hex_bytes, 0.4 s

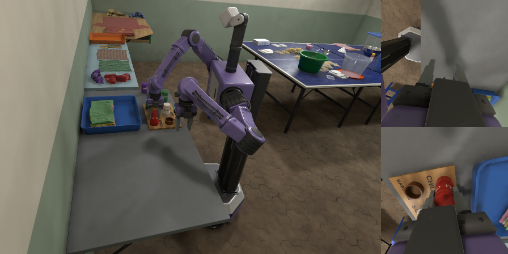R -129 775 1214, 0 100 0, -96 0 -29, 42. L 38 639 918, 0 100 0, -96 0 -29, 47. Base. Camera 1632, 6 57 82, 99 -11 0

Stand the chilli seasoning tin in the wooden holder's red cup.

7FE8038498008008009D28008008008008008007FC800800800
